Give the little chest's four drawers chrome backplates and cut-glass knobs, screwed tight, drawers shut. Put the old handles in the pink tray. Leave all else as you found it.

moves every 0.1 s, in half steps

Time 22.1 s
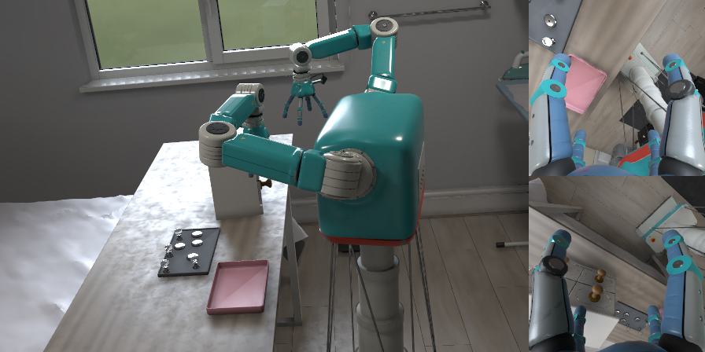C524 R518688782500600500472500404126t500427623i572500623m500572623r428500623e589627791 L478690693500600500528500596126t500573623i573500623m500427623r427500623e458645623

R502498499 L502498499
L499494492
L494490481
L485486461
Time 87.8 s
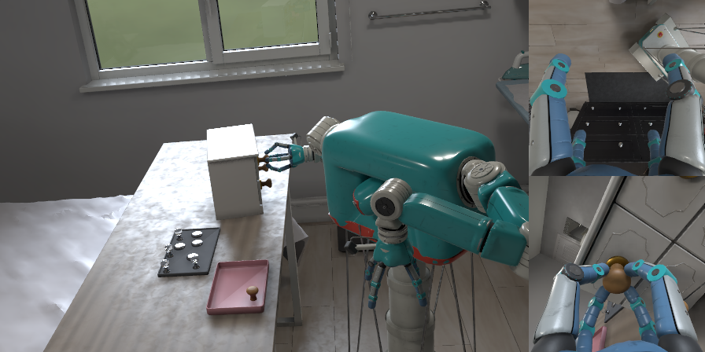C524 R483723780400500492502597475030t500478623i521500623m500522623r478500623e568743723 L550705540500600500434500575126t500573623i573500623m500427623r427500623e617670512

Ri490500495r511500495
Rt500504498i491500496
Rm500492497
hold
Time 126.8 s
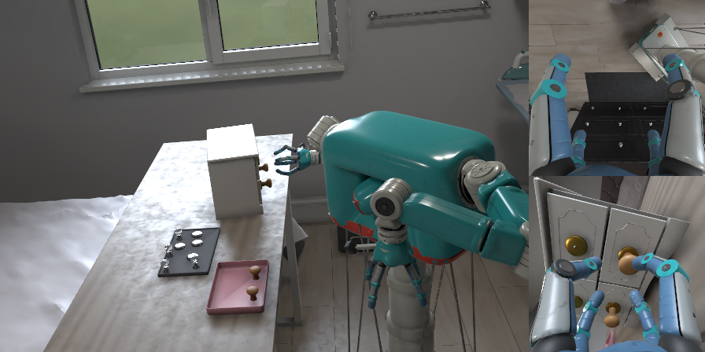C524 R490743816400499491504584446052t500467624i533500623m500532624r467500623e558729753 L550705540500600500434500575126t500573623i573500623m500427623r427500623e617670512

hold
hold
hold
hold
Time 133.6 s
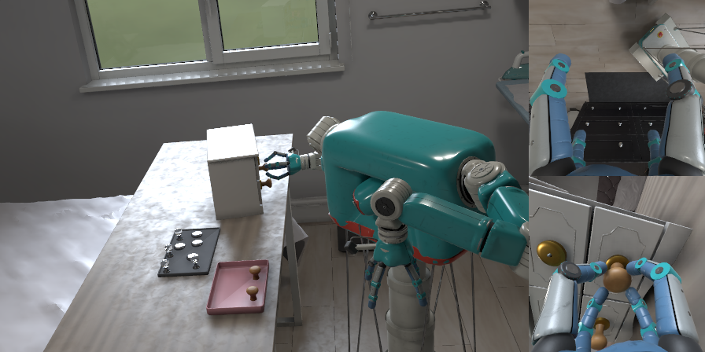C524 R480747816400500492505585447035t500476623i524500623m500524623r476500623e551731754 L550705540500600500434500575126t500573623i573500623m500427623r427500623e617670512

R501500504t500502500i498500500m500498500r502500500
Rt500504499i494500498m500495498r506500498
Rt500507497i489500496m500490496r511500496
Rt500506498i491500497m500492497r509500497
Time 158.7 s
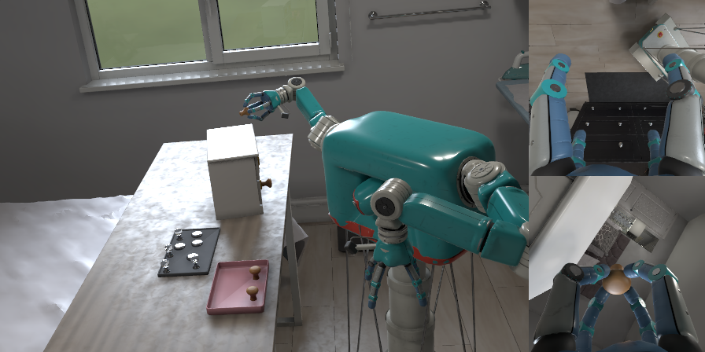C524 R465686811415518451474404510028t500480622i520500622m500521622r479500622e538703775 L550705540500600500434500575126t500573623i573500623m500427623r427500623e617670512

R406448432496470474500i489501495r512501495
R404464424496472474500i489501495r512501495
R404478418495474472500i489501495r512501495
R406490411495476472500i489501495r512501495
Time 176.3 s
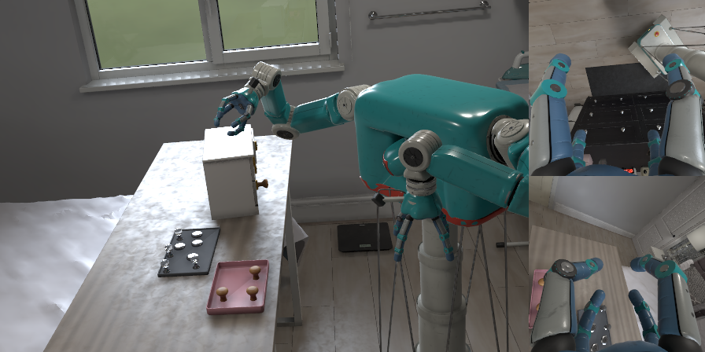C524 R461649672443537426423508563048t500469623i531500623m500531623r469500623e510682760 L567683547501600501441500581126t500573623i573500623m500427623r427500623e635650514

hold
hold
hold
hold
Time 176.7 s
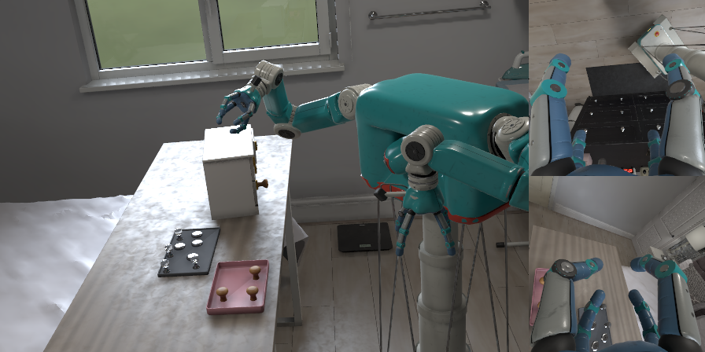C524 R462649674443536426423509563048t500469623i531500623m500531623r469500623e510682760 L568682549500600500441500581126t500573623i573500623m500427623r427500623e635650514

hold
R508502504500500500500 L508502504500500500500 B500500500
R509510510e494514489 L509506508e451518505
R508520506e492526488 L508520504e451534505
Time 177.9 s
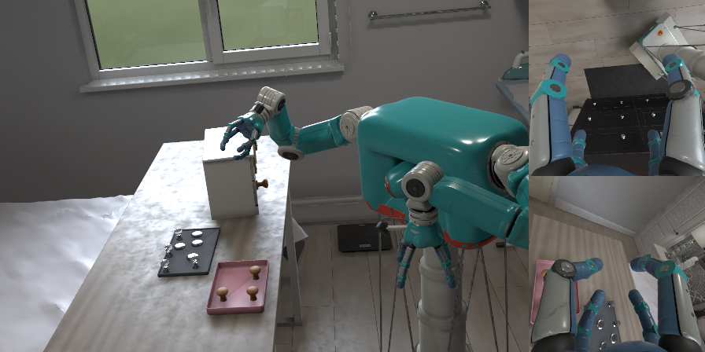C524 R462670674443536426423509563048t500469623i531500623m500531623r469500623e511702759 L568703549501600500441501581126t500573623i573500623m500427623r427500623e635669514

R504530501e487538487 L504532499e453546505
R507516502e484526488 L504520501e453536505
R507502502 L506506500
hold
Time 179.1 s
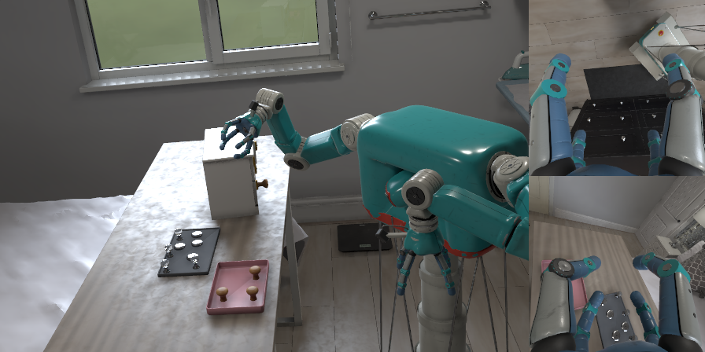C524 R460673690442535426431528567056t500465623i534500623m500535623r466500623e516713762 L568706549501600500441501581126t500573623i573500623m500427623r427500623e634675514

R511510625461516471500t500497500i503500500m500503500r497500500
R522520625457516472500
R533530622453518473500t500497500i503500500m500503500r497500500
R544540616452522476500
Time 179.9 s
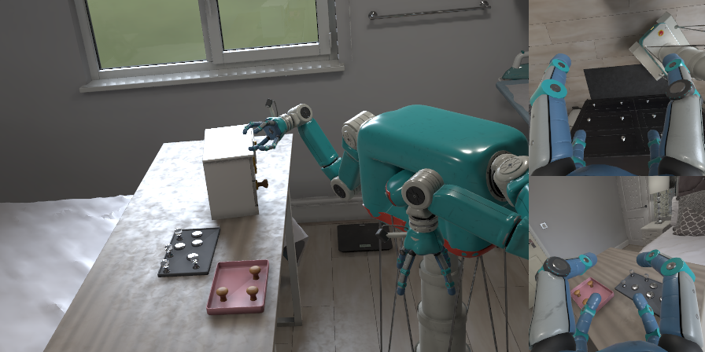C524 R476690740425506434473588539066t500460623i540500623m500540623r461500623e554742753 L568706549501600500441501581126t500573623i573500623m500427623r427500623e634675514

R563578589446536477500t500497500i503500500m500503500r497500500e573548428
R559584586445538480500t500498500e563540423
R554590581445538480500t500497500i503500500m500503500r497500500e550532421
R548596577447538479500e537524425
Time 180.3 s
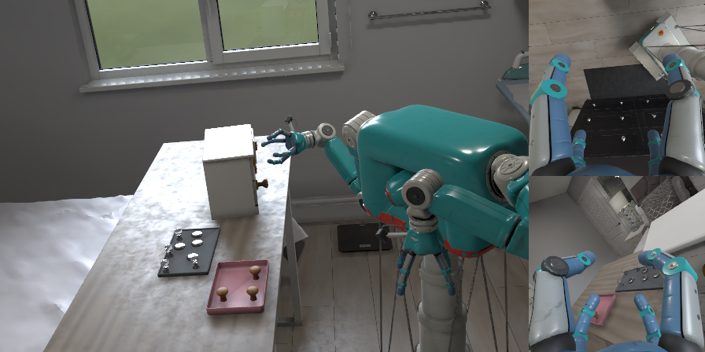C524 R486705757411497455492599509070t500458623i542500623m500542623r458500623e574751737 L568706549501600500441501581126t500573623i573500623m500427623r427500623e634675514

R543600574448536481500t500498500i502500500m500502500r497500500e522518432
R533606569451534484500e507514439
R525610563453532486500t500499500e494512449
R518604555458528486500i501500500e486510463
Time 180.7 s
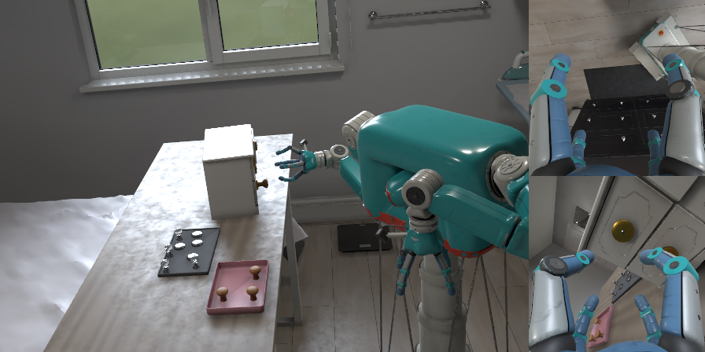C524 R493731774401497483502595469074t500456623i543500623m500543623r456500623e581754723 L568706549501600500441501581126t500573623i573500623m500427623r427500623e634675514

R510594545465522488500e479508475
R506572532475516493500
R504548520484510495500
R503522510
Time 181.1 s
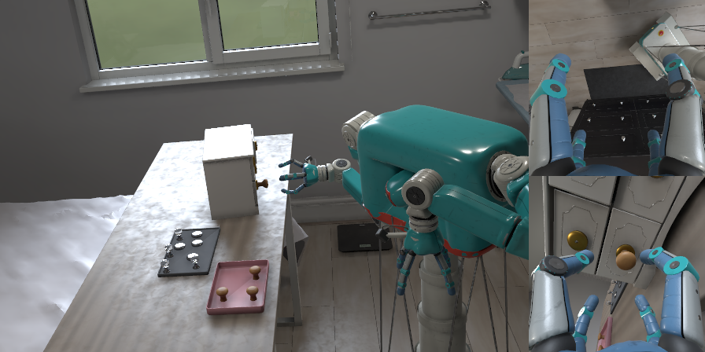C524 R494744780400500494503588453074t500456623i544500623m500544623r456500623e581754719 L568706549501600500441501581126t500573623i573500623m500427623r427500623e634675514

R503506503
R504502501
hold
Rt500504500i496500500m500497500r504500500
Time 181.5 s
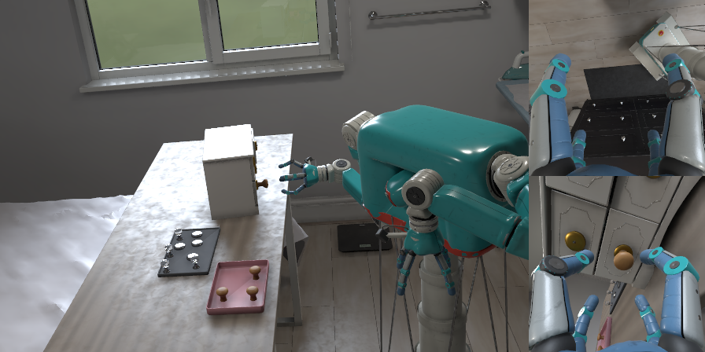C524 R494744781400500494503588453074t500456623i544500623m500544623r456500623e581754719 L568706549501600500441501581126t500573623i573500623m500427623r427500623e634675514

R500502500i495500499m500495499r505500499
R496504499t500503500i497500500m500497500r503500500
R489504499i498500500r502500500
R485506501t500505499i493500499m500493499r507500499
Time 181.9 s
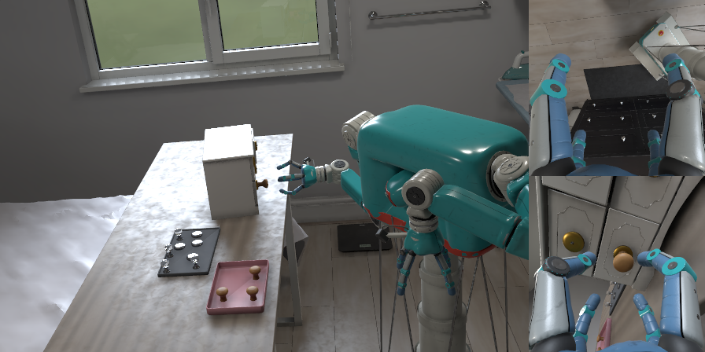C524 R493745780400500494503588453068t500459623i540500623m500540623r459500623e580755719 L568706549501600500441501581126t500573623i573500623m500427623r427500623e634675514

R485506501t500503500i497500500m500497500r503500500
R485508501t500505500i495500500m500495500r505500500
R485506501t500504501i496500501m500496501r504500501
R485506499t500505500m500495500r505500500
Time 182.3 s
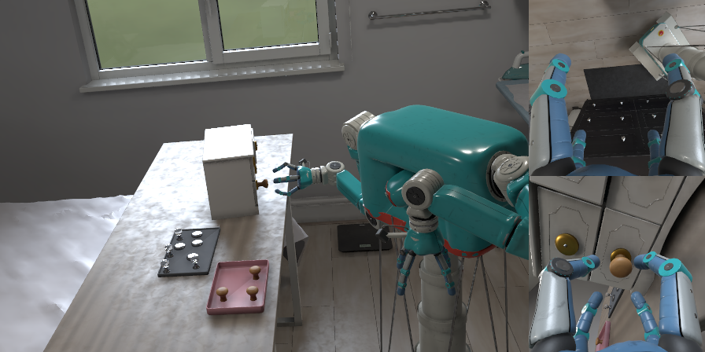C524 R488746781400500494503588453056t500465623i535500623m500535623r465500623e577755720 L568706549501600500441501581126t500573623i573500623m500427623r427500623e634675514

R485506499500502500500t500505500i496500500m500495500r505500500
R485506501t500503499i496500499m500496499r504500499
R485506501t500507499i490500498m500491498r509500498
R485506501t500501500i499500500m500498500r501500500
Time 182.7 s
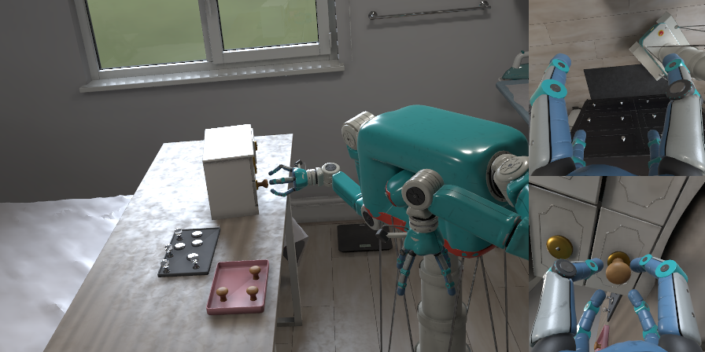C524 R484747780400500495503588453044t500471623i528500622m500528622r472500622e575755720 L568706549501600500441501581126t500573623i573500623m500427623r427500623e634675514

R483504499t500504499i495500499m500494499r506500499
R483502499t500499501i502500501m500502501r498500501
R487502500t500503499i496500499m500496499r504500499
R494502500t500499501i501500501m500502501r498500501
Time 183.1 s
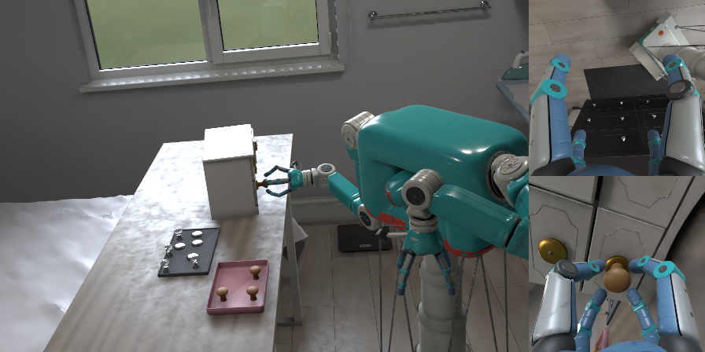C524 R480747780400500495503588453041t500472622i527500622m500526622r473500622e572755721 L568706549501600500441501581126t500573623i573500623m500427623r427500623e634675514

hold
hold
Rt500504500i497500500m500497500r503500500
Rt500505500i495500500m500495500r505500500
Rt500505500
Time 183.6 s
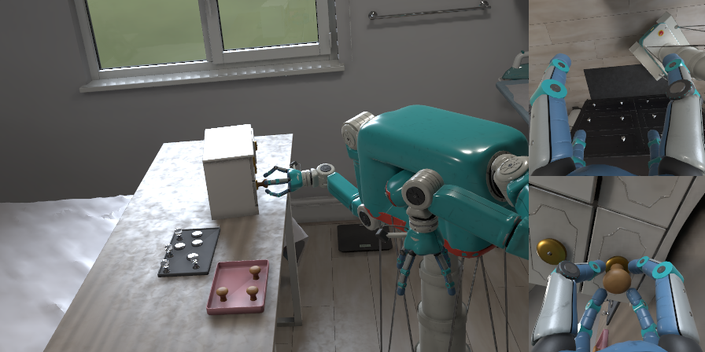C524 R480747780400500495503588453038t500474623i526500623m500526623r474500623e572756721 L568706549501600500441501581126t500573623i573500623m500427623r427500623e634675514

Rt500505500i496500500m500495500r505500500
Rt500501500i499500500m500499500r501500500
Rt500504498i494500498m500494498r506500498
Rt500506497i490500496m500489496r510500496
Rt500505498i493500497m500492497r508500497
Rt500505498i493500497m500491496r508500496
Ri493500497m500491496r509500496
hold
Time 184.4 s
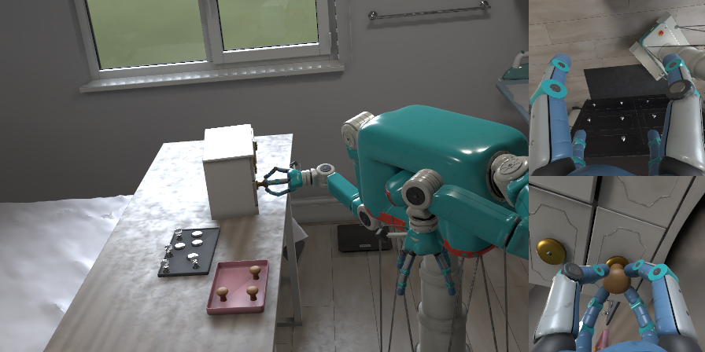C524 R480747780400500495503588453029t500479622i521500622m500522622r478500622e572756721 L568706549501600500441501581126t500573623i573500623m500427623r427500623e634675514

hold
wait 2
R506504498
hold
hold
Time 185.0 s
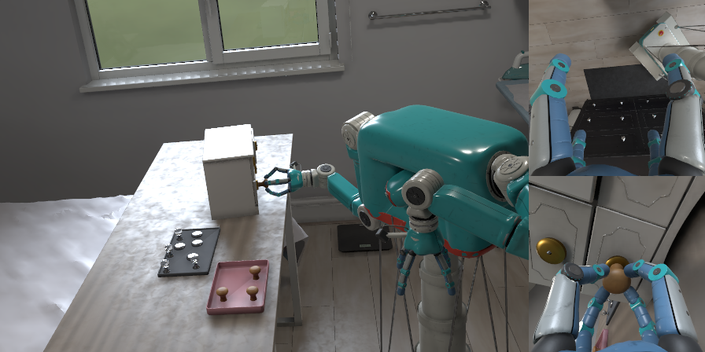C524 R480747780400500495503588453029t500479622i521500622m500521622r478500622e572756721 L568706549501600500441501581126t500573623i573500623m500427623r427500623e634675514

Rt500506497i491500496m500490496r510500496
R504504501t500507497i490500496m500489495r511500496
R504504501503500501500t500508497i488500495m500487495r513500495
R504504499537500503500
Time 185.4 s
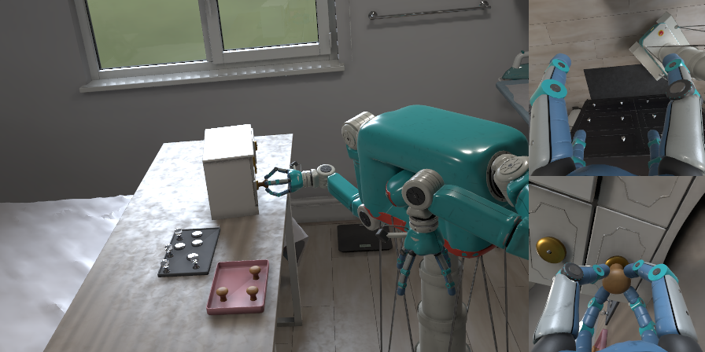C524 R480748780400500495502590457028t500479622i520500622m500521622r478500622e572756721 L568706549501600500441501581126t500573623i573500623m500427623r427500623e634675514

R504502499582500505500e472502497
R504502501607500507500m500489495
R503502501614500507500
R504502501616502507500
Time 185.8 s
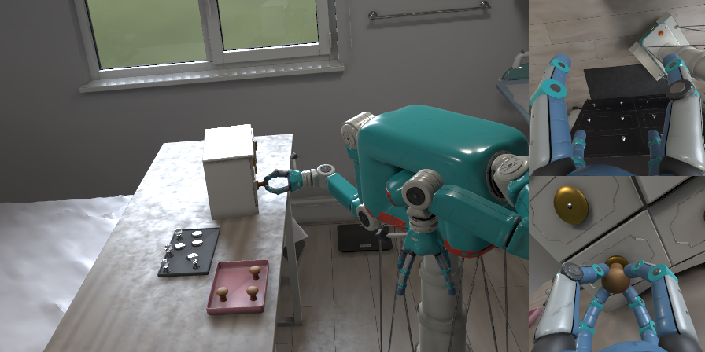C524 R480748780400500495498594533028t500478622i520500622m500519622r479500622e571756720 L568706549501600500441501581126t500573623i573500623m500427623r427500623e634675514

R504502499616502508500
R502502499614500509500e472502499
R502502499614500507500
R502504499616500507500t500509496i489499495m500490496r511499495
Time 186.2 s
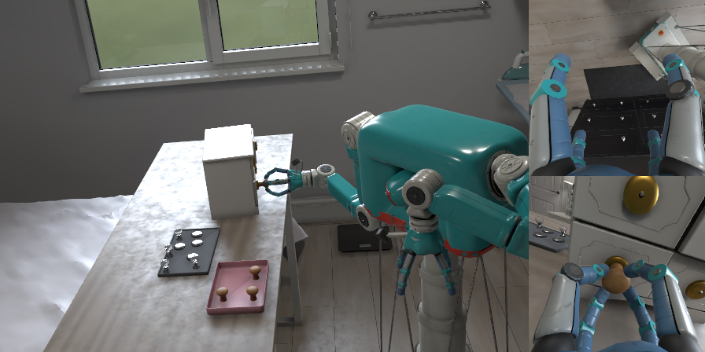C524 R480747780400500495495536593028t500479622i520500622m500520622r479500622e571756720 L568706549501600500441501581126t500573623i573500623m500427623r427500623e634675514

R502504499614500507500i489499495r511499495
R502504499614500507500i489499495r511499495
R502504499614502507500i489498495r511498495e472504499
R502504499614502507500i489498495r511498495
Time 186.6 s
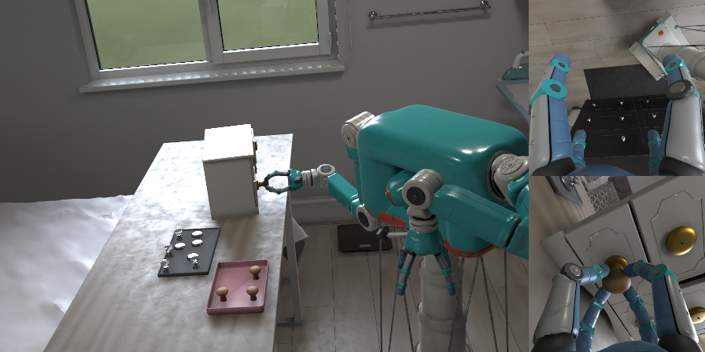C524 R480747780400500495496454589028t500479622i520500622m500520622r479500622e571756720 L568706549501600500441501581126t500573623i573500623m500427623r427500623e634675514

R500504500616500507500i489498495r511498495
R501504502616500507500i489498495r511498495
R501504502609500507500t500508497i490498496m500491496r509498496
R501504502575502505500t500503499i496499499m500496499r504499499e472502499
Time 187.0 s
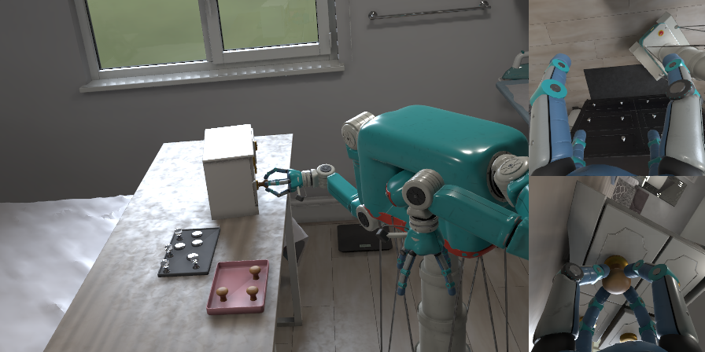C524 R480747780400500494499404527028t500479622i520500622m500520622r479500622e571756720 L568706549501600500441501581126t500573623i573500623m500427623r427500623e634675514

R503504501526502502500t500499500i501500500m500501500r499500500
R504504501466500498500t500498500i502500500m500502500r498500500
R507504502416498494500t500496500i503500500m500502500r497500500
R507504502391500493500t500496500i503500500m500503500r497500500
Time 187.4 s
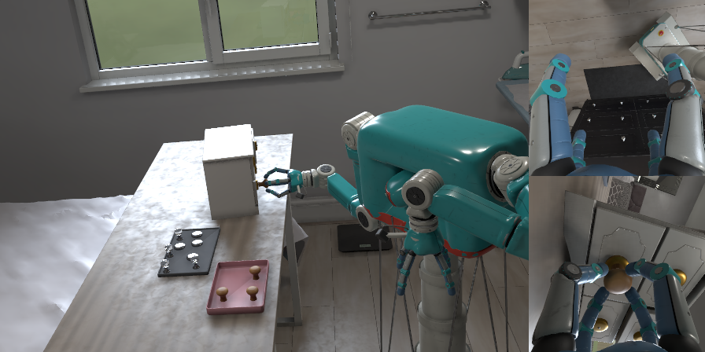C524 R480748780400500494497419558034t500476622i524500622m500524623r477500622e571756720 L568706549501600500441501581126t500573623i573500623m500427623r427500623e634675514

R507502502384500493500i503500500e479500499
R504500501386500493500
R503500501386500493500
R504500499384500493500m500501500
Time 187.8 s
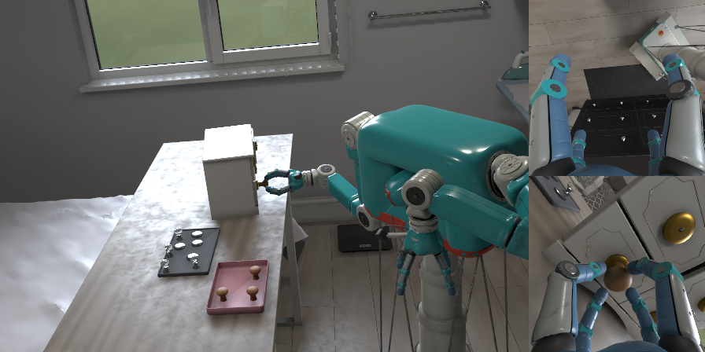C524 R480748780400500495495491599038t500474622i526500622m500525623r475500622e571756720 L568706549501600500441501581126t500573623i573500623m500427623r427500623e634675514

R504502499384500493500t500499500i501500500m500502500r498500500
R504502501387500495500t500498501i502500501e477502501
R504502501387498495500m500502501r498500501
R504500501386498493500i502500501r498500501
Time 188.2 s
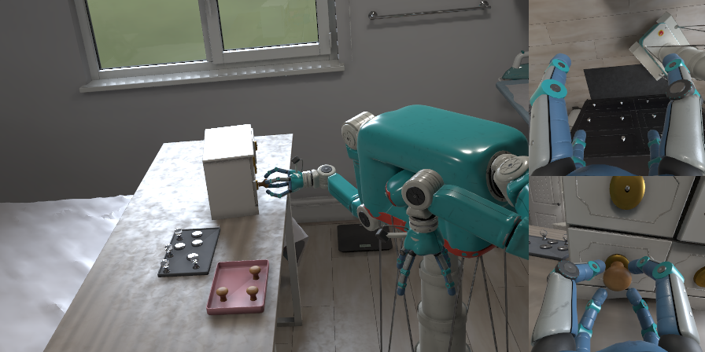C524 R480748780400500494496569572042t500472623i527500623m500527623r473500623e572756720 L568706549501600500441501581126t500573623i573500623m500427623r427500623e634675514

R504500501386500493500m500501500e478502503
R504500501386500493500
R502502499384500493500t500503500i498500500m500498500r503500500
R504502501384500493500t500504499i495500499m500495499r505500499
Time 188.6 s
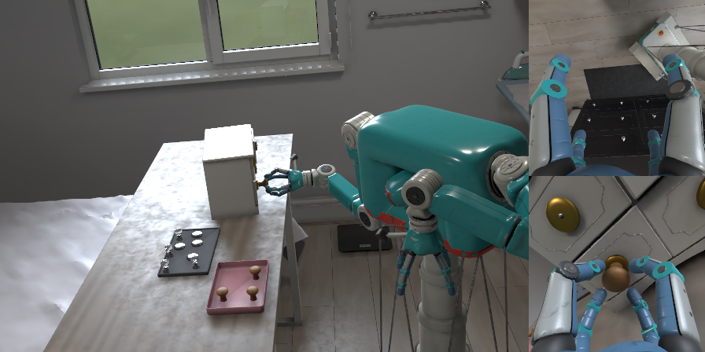C524 R480748780400500495500600496040t500473623i527500623m500527623r473500623e572756720 L568706549501600500441501581126t500573623i573500623m500427623r427500623e634675514

R504502499388500492500t500502500i498500500m500499500r502500500e479502500
R504502499425500495500t500505500i495500500m500495500r505500500
R502500499i496500500r504500500
Rt500504500i495500500m500496500
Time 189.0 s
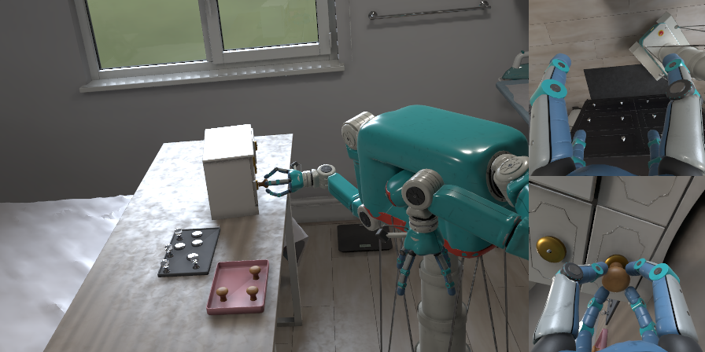C524 R480748780400500495502589454032t500477624i523500623m500523623r477500623e572756720 L568706549501600500441501581126t500573623i573500623m500427623r427500623e634675514

R503502501t500502499i497500499m500497499r503500499
Rt500505497i493500497m500493497r507500497
Rt500509496i489500495m500489495r512500495
Ri489500495r512500494
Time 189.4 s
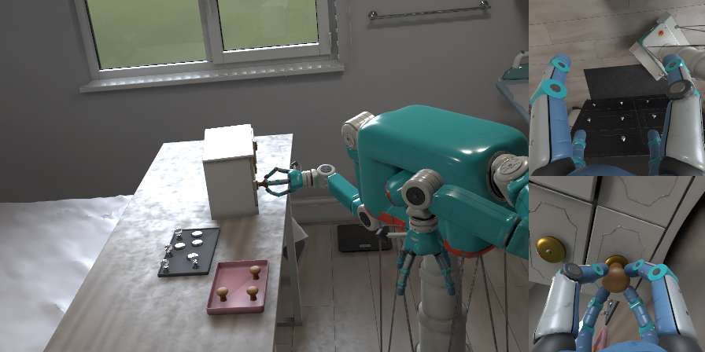C524 R480748780400500495502589454029t500478623i521500622m500520622r479500623e572756720 L568706549501600500441501581126t500573623i573500623m500427623r427500623e634675514

Rm500491496
R504502501515500501500r511500495
R504502501560500504500t500509496i489500495m500490496r512500495
R504502501599500506500
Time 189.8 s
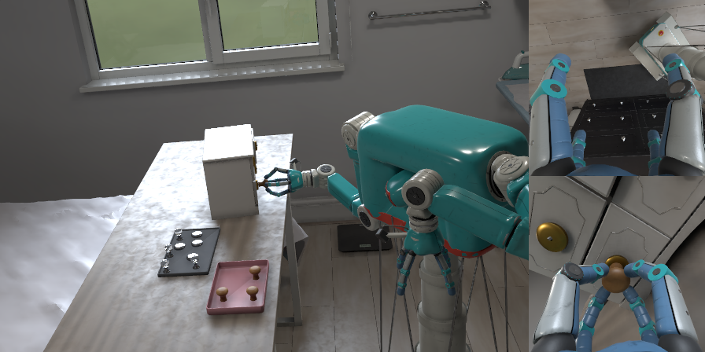C524 R480748780400500495501598482028t500478623i521500622m500520622r479500622e572756720 L568706549501600500441501581126t500573623i573500623m500427623r427500623e634675514

R504502501612500508500
R504502501614500507500e472502499
R504502499614500507500
R502502499614500509500
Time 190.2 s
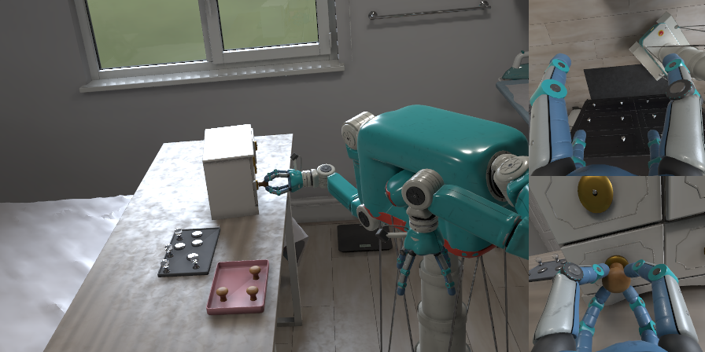C524 R480748780400500495497578562028t500479622i521500622m500520622r479500622e571756720 L568706549501600500441501581126t500573623i573500623m500427623r427500623e634675514

R502502499614500507500
R502502499614502507500
R502502499614502507500e474502498
R502504499614500507500
